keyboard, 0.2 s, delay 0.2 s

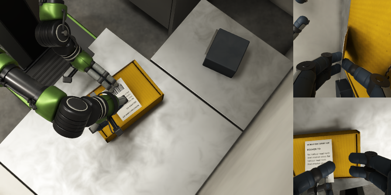R -103 1081 223, 3 100 1, -78 3 -63, 20, tips 0 -19 129, 12 18 131, -12 17 131. L -102 1128 328, 75 30 -58, -20 95 24, 0, tips 0 6 144, 12 -7 147, -12 -7 146. Base. Camera 2030, 1 97 25, 100 -1 0

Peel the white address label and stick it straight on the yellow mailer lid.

R> d5 f14 w4 x1 L> f6 w1 i5 j4
